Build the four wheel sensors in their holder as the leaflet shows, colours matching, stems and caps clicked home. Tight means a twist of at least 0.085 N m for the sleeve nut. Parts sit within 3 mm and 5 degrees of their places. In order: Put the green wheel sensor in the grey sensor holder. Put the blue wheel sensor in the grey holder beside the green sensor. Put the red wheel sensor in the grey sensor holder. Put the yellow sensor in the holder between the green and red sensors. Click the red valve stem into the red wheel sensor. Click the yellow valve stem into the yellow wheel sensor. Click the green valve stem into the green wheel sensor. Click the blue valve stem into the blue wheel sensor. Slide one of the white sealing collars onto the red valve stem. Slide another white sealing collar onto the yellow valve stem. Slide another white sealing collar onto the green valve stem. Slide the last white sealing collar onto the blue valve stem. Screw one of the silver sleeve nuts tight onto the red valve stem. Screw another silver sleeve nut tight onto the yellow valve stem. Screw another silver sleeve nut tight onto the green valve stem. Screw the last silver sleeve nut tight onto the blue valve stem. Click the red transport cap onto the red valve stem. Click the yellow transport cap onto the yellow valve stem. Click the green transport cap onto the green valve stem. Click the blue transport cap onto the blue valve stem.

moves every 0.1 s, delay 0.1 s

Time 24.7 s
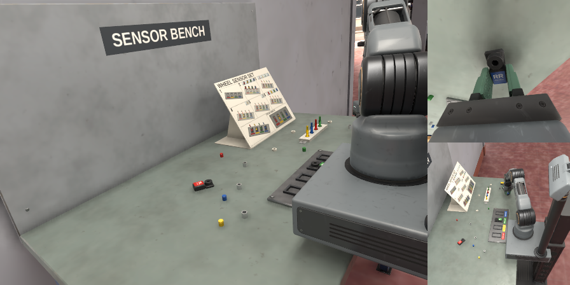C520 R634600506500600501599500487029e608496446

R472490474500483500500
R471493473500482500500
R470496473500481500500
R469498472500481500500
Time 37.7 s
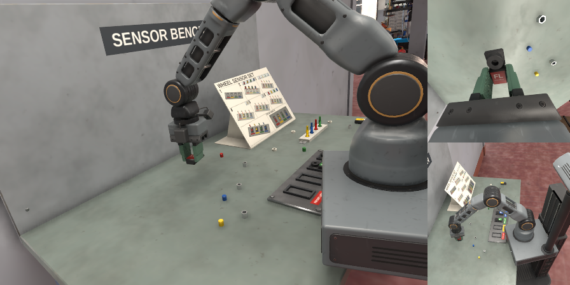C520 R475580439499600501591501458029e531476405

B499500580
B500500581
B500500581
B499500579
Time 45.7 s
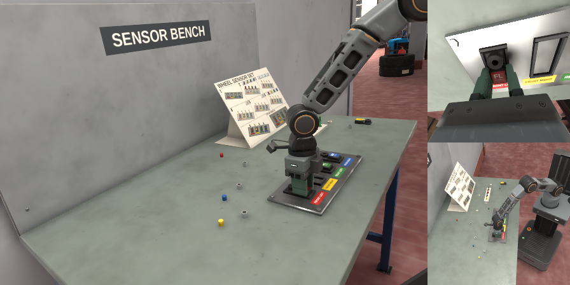C520 R547604418499600500565500576029e607494414

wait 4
R500500500500500500510
hold
hold
hold
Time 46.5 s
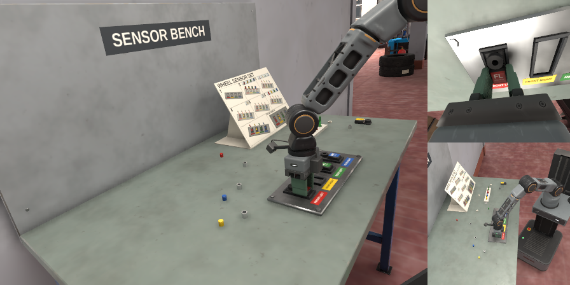C520 R547604418500600500565500576029e607494414

hold
hold
R501497500500500500507
R501492501
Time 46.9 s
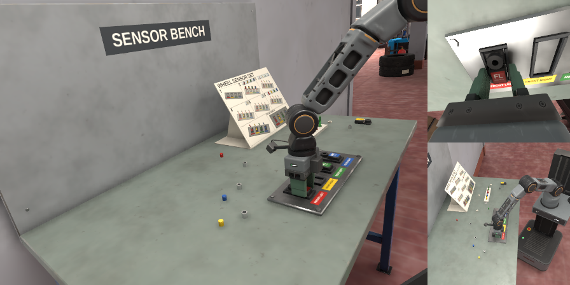C520 R547604418500600500565500576043e607494414

R504483505
R508477511
R516481523
R524489534
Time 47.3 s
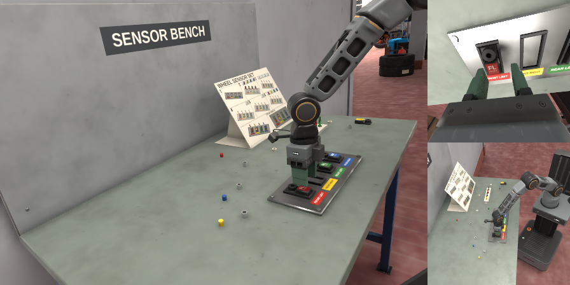C520 R549597421499600500565500576046e611489415

R529496541
R531499543
R532500544
R532500545
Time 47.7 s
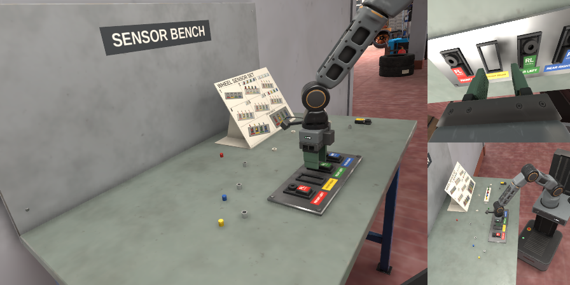C520 R564594440499600500565500576046e617482424

R532499544500499500500
R532499544
R531500544
R532501544
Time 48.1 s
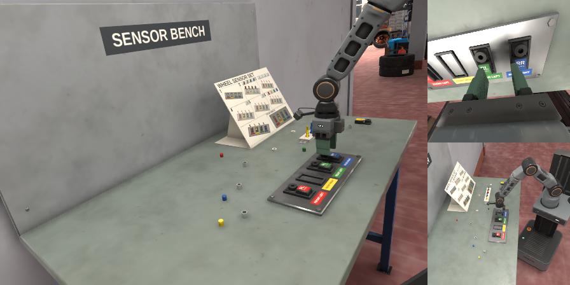C520 R579594459499600500564501577046e625478434

R532500544
R531499545
R531500545
R531500545
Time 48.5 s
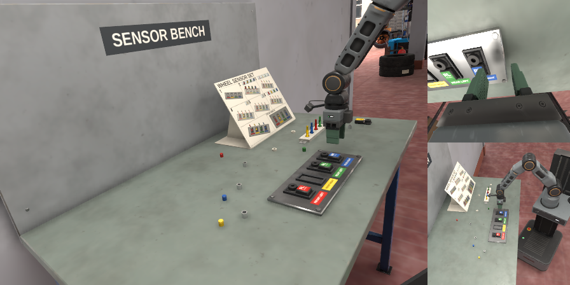C520 R594594479499600500564501577046e632477444

R532500545501499499500
R531500545
R531500544
R531500544500500500500
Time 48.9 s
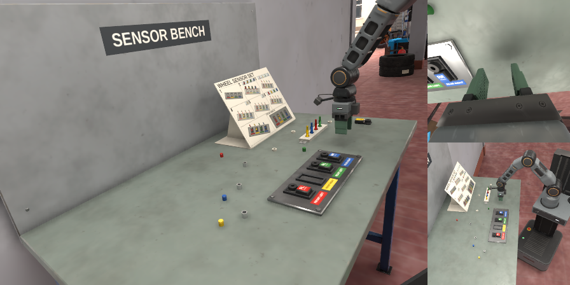C520 R609594498500600500563500577046e640478454

R531500545
R532501545
R531501545
R531501545
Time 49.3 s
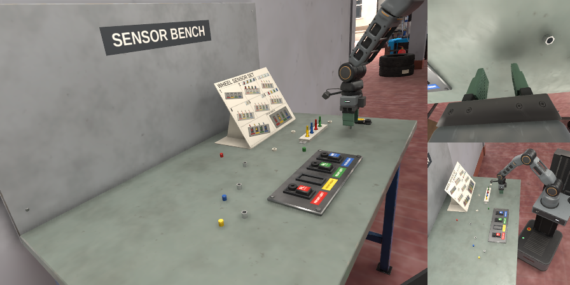C520 R624594518500600500563500578046e648483464

R532502545
R531502544501499500500
R531502544
R530502543
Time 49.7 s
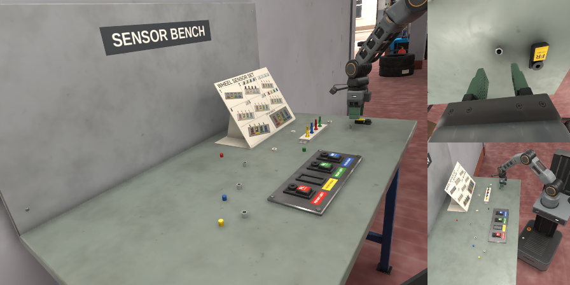C520 R639595537500600501562500578046e656490473

R526505537
R520507528
R512507516
R504506507
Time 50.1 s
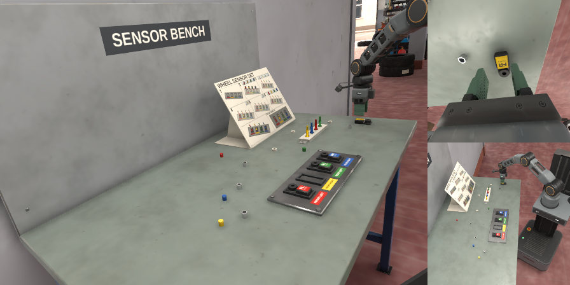C520 R650597551500600501562500578046e663501480

hold
R500501500
hold
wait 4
R500503500
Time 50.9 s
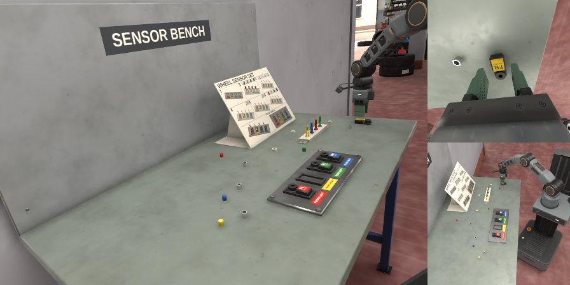C520 R651599552500600501562499578046e663503481

R499506500
R499513500
R499517500500501500500
R499515500
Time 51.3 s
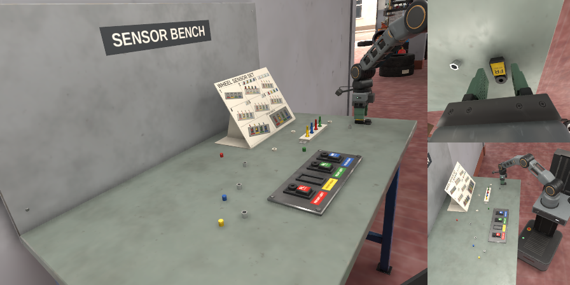C520 R650603552500600501563499578046e663505482

R499509500
R500504500
hold
hold
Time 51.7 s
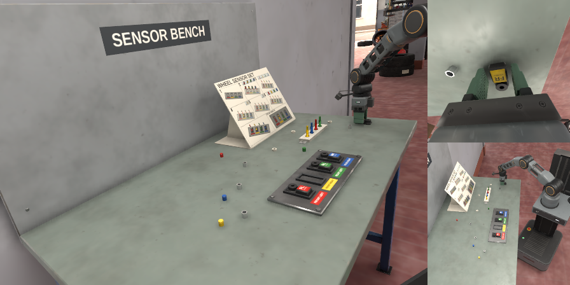C520 R650606552500600501563499578046e663509483

R500499500500500500460
R500500500500500500460
R500500500500500500460
hold
R500499500500500500460
hold
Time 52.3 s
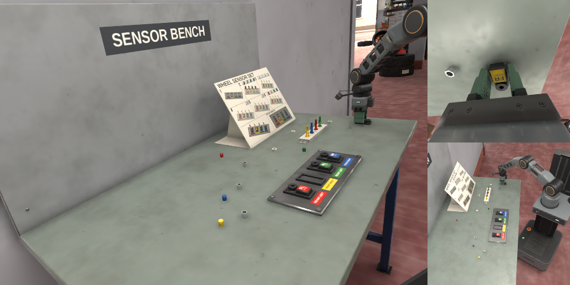C520 R650606552500600501563499578030e663509483

R500500500
hold
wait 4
R500496500
R499492499
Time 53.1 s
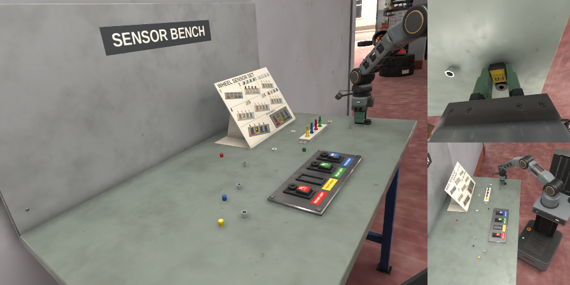C520 R650606552500600501563499578029e663509483

R496484494500496500500
R492477487499491500500
R483479476500482500500
R475487465500474500500
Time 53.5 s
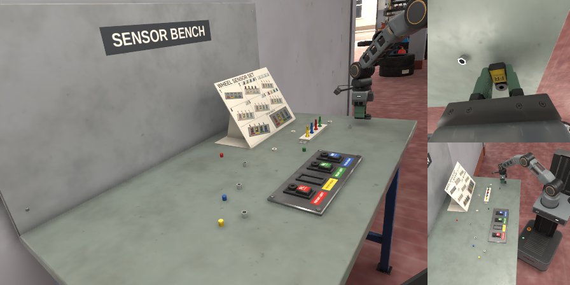C520 R648600550500600501558499582029e662502481

R471492458499470500500
R469494456499468500500
R468495455500467500500
R468496455500467500500
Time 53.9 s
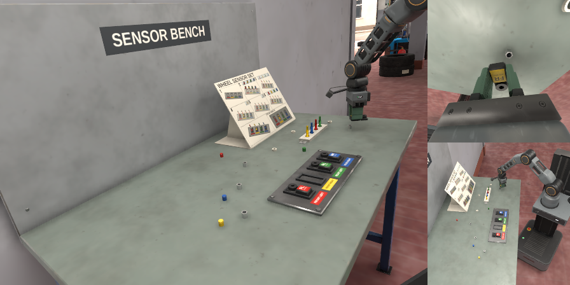C520 R633595530500600501511499599029e655490472

R469497455499467500500
R469498456499467500500
R469498456499467500500
R469499455499467500500
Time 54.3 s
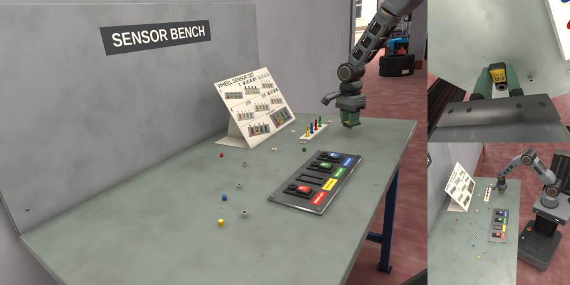C520 R618594511500600501460499592029e647482462

R469500455500467501500
R469500456500467501500
R469499456499468500500
R468500456499468500500
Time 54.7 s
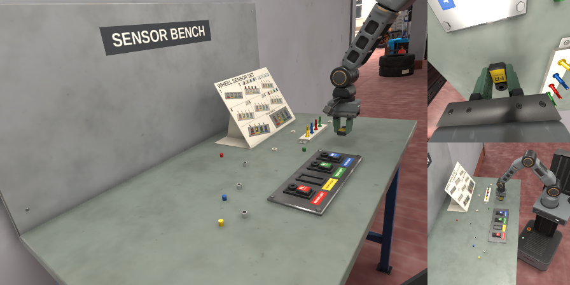C520 R604594491500600501420499560029e640478453

R468500456500467500500
R468500455500467500500
R469500456499468501500
R469500456499467501500
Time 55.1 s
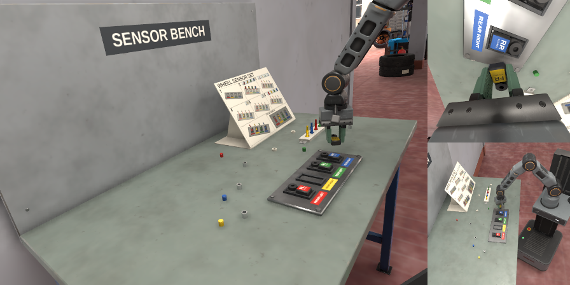C520 R591594474500600501402500520029e632476443

R468500456499467500500
R468500456499468500500
R468500456500468501500
R468500456500468501500
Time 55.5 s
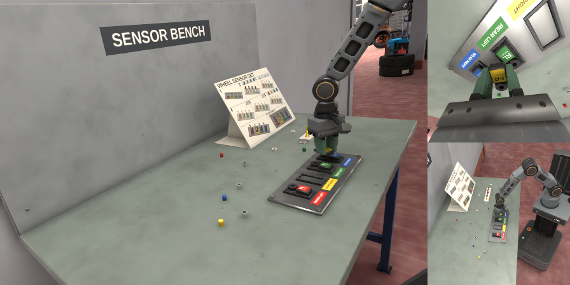C520 R576594455500600500405500469029e624478433

R470502459499470500500
R474505465499473500500
R482511477500482500500
R491515488500491501500
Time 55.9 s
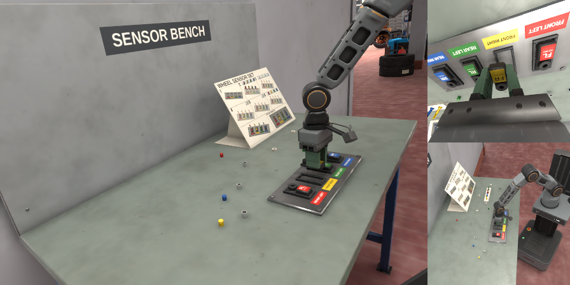C520 R563595437500600500429500430029e617482423

R496512495
R499506499
R500502500500500500500
hold
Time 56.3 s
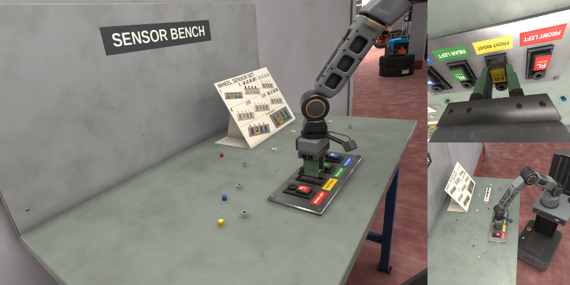C520 R560600434499600500435499424029e614485422

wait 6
R501501501
R502502501
R501504500
R500505500
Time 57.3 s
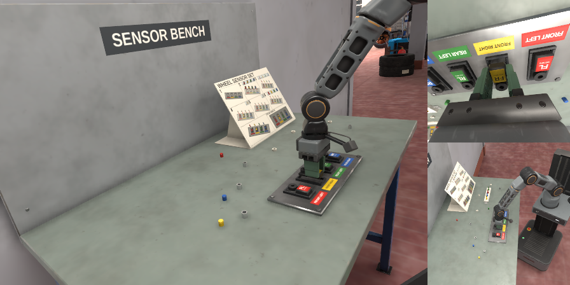C520 R560600434499600500435499424029e614486422

R500505500
R500505500
R500505500
R499505500
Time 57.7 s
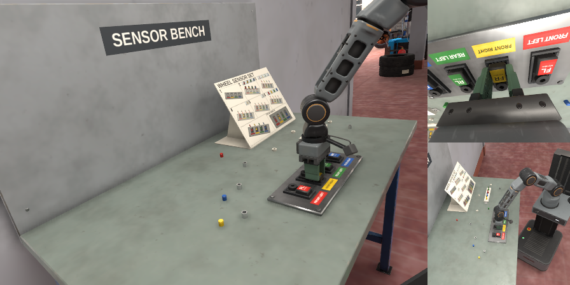C520 R560603434499600500435500424029e613487423

R500505500
R500505500
R501506500
R500500500
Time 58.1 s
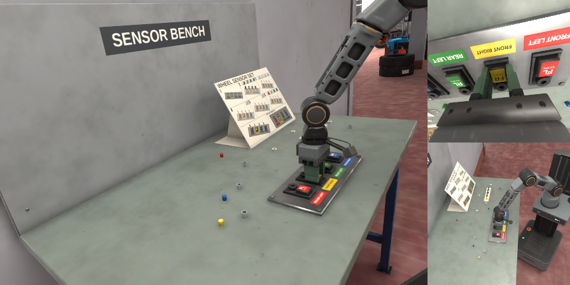C520 R560604434499600500435499424029e612488423

hold
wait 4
R500500500500500500510
hold
hold
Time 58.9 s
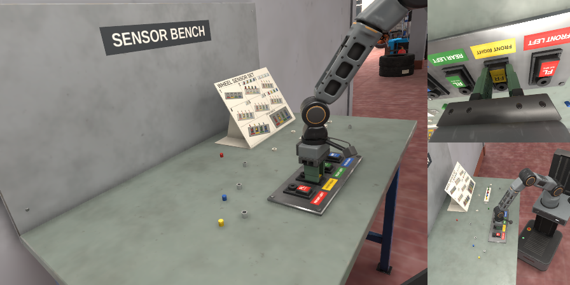C520 R560604434499600500435499424029e612488423

hold
hold
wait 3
R501497500500500499488
R501492501
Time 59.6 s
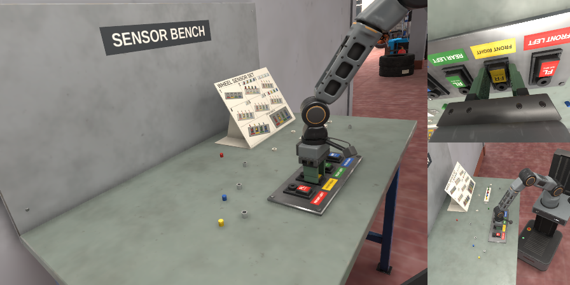C520 R560604434499600500435499424039e612488423

R501483505500503500500
R503476512500507501500
R508477525500514500500
R512482538500521500500
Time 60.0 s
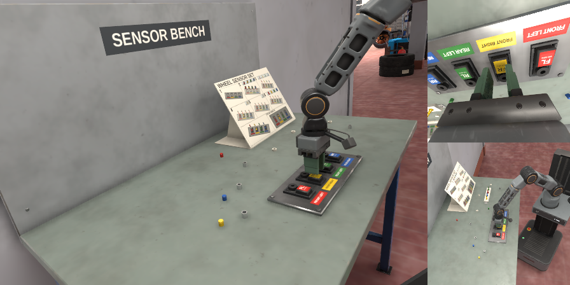C520 R561597436499600500431499427027e616484423

R514487546500525500500
R515490549500527499500
R516493550500528499500
R515494550500528500500
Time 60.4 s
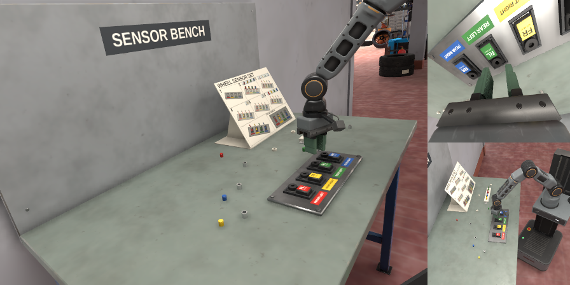C520 R567591453499600500412499452027e622480432

R515496551501528500500
R516498551501528499500
R516500551500528500500
R515500551500528500500
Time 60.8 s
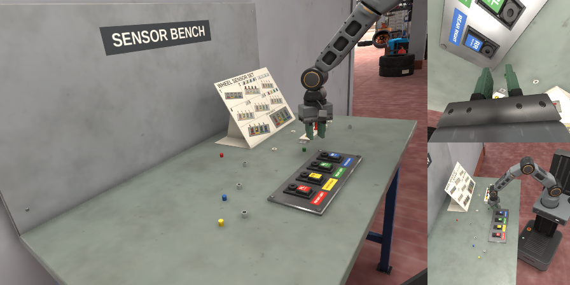C520 R576589478500600500400500499027e627481443

R516500550501529500500
R516500551501529500500
R516500551500528500500
R515500551500528499500
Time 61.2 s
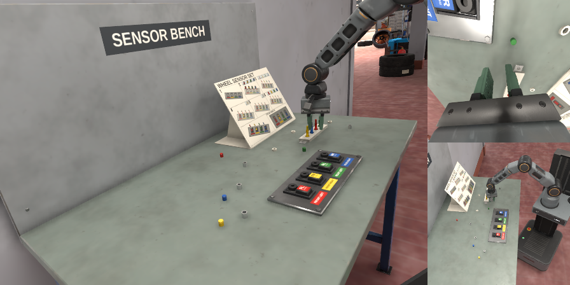C520 R583589498499600500407499538027e631486454

R515500551501528499500
R515500551501528500500
R515501550501528500500
R515502547501526500500
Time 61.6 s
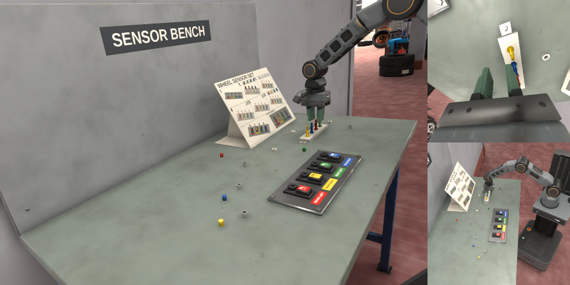C520 R590589520500600500432500573027e635495465

R512505538500521500500
R508507527500515500500
R504506514501507500500
R501504504501502500500
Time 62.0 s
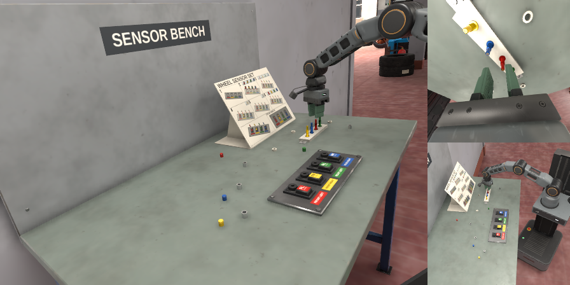C520 R597590540500600500465500594027e638508473

hold
hold
hold
hold
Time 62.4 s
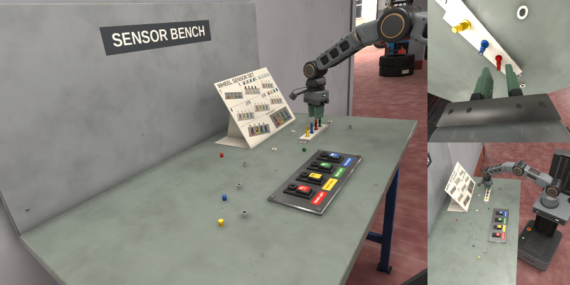C520 R598592541500600501467499594027e638509474

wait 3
R499501500
R499504501
R500509501
R500514500
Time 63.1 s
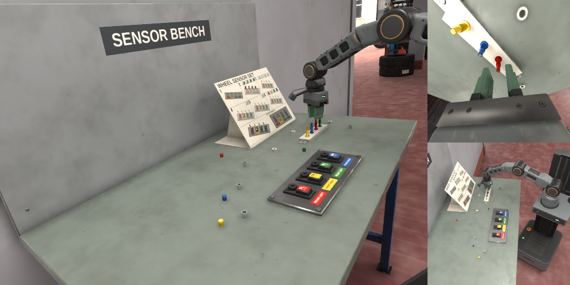C520 R597593541500600501466499594027e637510474

R500518500
R499520500500500501500
R500519500
R500515500
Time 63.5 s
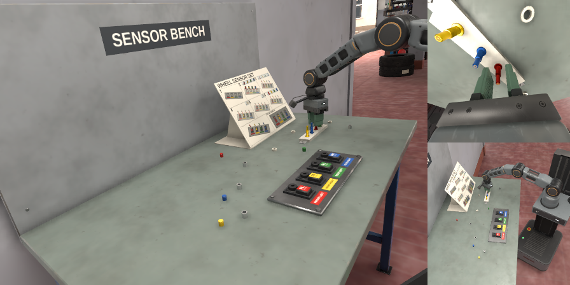C520 R597601541499600501466499594027e637515475

R500509500
R500504500
hold
hold
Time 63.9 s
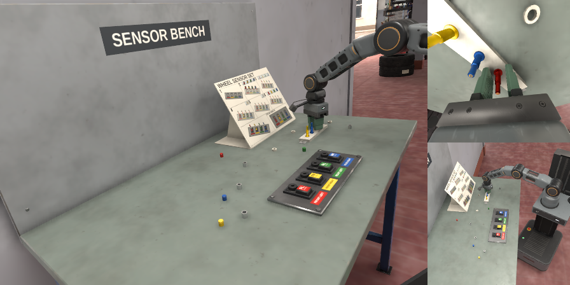C520 R597604541499600501466499594027e637518476

R500500500500500500473
hold
hold
hold
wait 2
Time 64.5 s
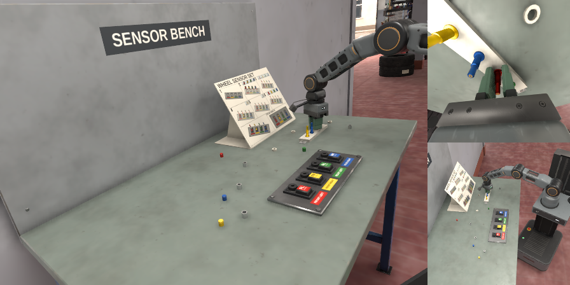C520 R597604541499600501466499594011e637518476

hold
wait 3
R500497500
R500491499
R499479498
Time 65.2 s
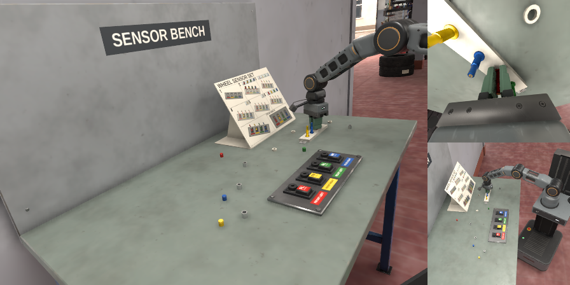C520 R597604541499600501466499594008e637517476

R497469495500501500500
R493470484500504500500
R488478471500507499500
R483488460500510499500
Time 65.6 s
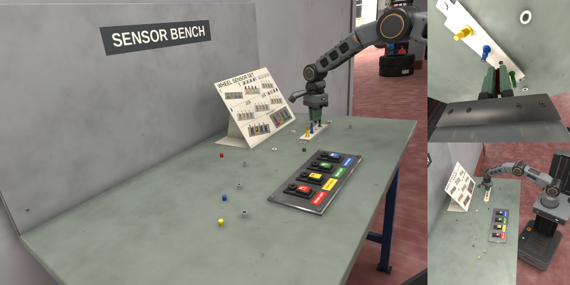C520 R596593538499600501469499595008e637507472

R480496454499512500500
R479500451499513500500
R479500449500513500500
R479500449500512500500
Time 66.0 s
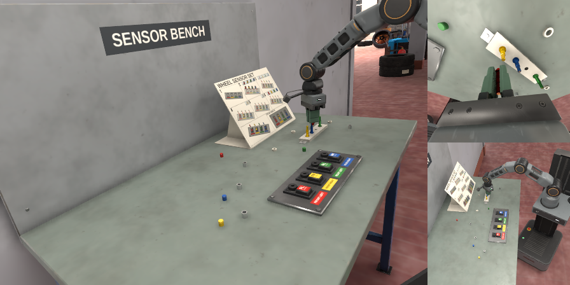C520 R587590519499600501486499599008e632495463

R479500450499512500500
R478500450499512500500
R478500450499513500500
R479499450500513500500
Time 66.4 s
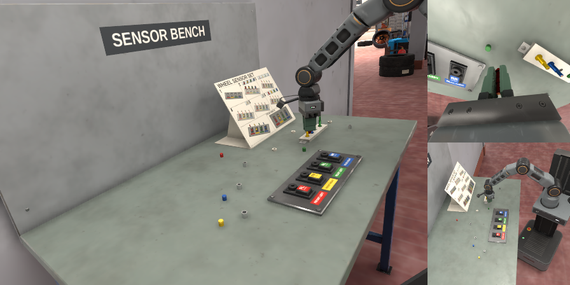C520 R576590497499600501505499600008e627488452

R479500450500512500500
R478500451500512500500
R479500451499513500500
R479500450499513500500
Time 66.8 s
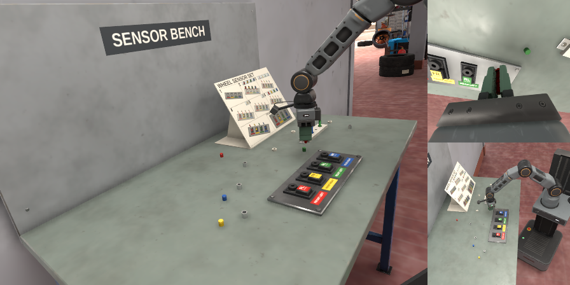C520 R566590475500600501525499597008e621486441

R479500450500512500500
R478500450500512500500
R478500450500513500500
R479500451500513500500
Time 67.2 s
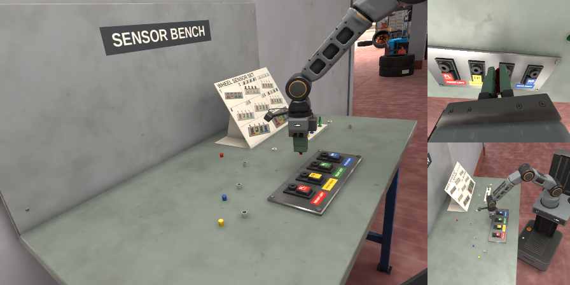C520 R557590455500600501541499591008e616486430

R479501451499512500500
R480503455499511501500
R482506460500510501500
R488511473500507500500
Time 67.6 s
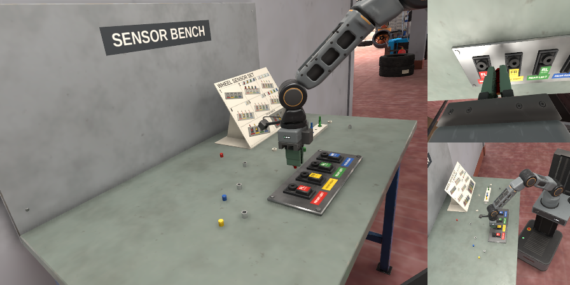C520 R546590433500600500558500582008e611489420

R494515486500504500500
R498512495
R500506499
hold
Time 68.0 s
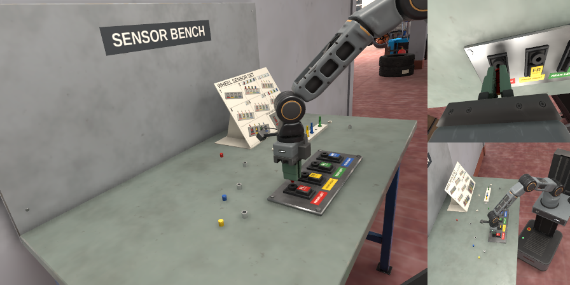C520 R541596423500600501565500576008e608494416

hold
hold
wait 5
R499501500499500500500
R499502500
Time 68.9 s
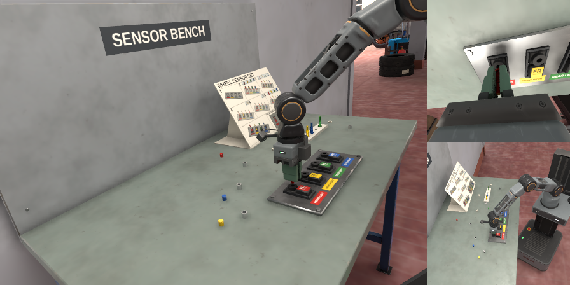C520 R542596423499600501565500576008e608494416

R500504500
R500505500
R500506500
R500505500
